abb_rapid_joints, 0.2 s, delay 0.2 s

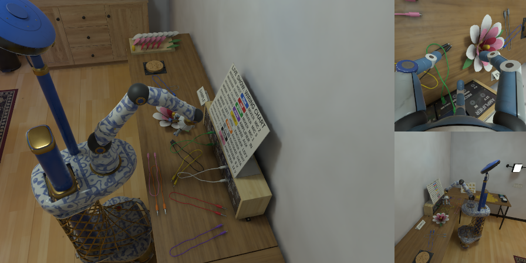R joints 16 32 1 100 35 66 -70, 506 17 190, -5 57 -82, 83 48 28, 80, tips 0 -48 146, 42 24 147, -41 25 147. Torso joints 581. Base. Camera -64 -997 1430, 38 56 -74, 86 -52 5
MoveAbsJ [16.2,32.4,1.3,99.8,35.0,65.8,-69.8], vmax, fine, tool0;
g_MoveTo 80.1;
Set_thumb [0.0,-48.1,146.5];
Set_index [41.5,24.0,146.9];
Set_middle [-41.3,24.5,147.0];
Set_torso [581.4];
Set_base [0.0,0.0,0.0];

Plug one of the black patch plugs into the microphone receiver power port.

MoveAbsJ [16.8,40.0,2.7,101.6,37.1,57.5,-75.2], vmax, fine, tool0;
g_MoveTo 80.0;
Set_thumb [0.0,-48.0,146.6];
Set_index [41.8,24.0,146.8];
Set_middle [-41.2,24.5,147.0];
